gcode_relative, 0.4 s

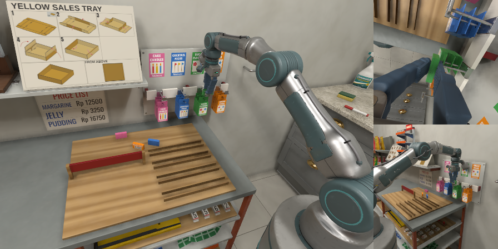R 769 -56 1045, 3 -1 -100, 99 -16 3, 13. Base. Camera -17 554 1507, 69 -44 -57, -49 -87 7

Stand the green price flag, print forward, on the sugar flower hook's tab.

G91 G1 X0.3 Y0.1 Z-8.6 A0.2 B-0.4 C0.5 S24.1
